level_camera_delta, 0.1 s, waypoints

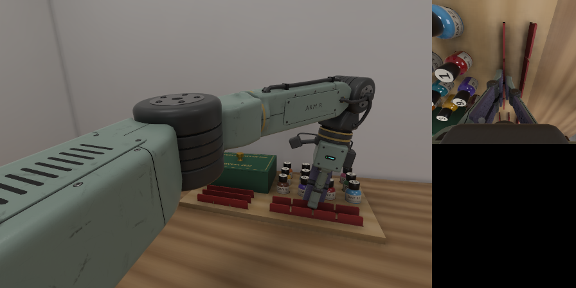R 215 254 453, -19 98 9, -41 0 -91, 2. Base. Camera 293, -1 23 97, 100 6 0

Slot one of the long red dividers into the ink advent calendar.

R500485500500500500498
